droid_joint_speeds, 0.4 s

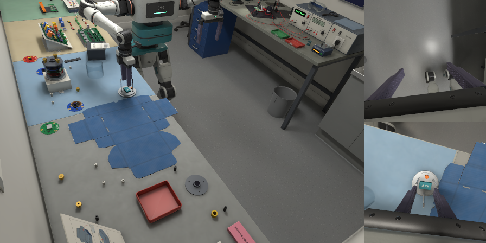R joints 116 54 -122 81 -73 82 107, 516 -389 82, 1 0 -100, 100 9 1, 50. L joints 122 29 -102 81 -63 98 -129, 491 155 235, 0 0 -100, 0 -100 0, 128. Torso joints 295. Base. Camera 1681 -834 948, -59 44 -68, 51 85 11

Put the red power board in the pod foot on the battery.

[0.36, 0.37, 0.08, 0.24, -0.06, 0.42, -0.38, 0.61, 0.00, 0.00, 0.00, 0.00, 0.00, 0.00, 0.00, 0.00, 0.000, 0.000, 0.000, 0.000]
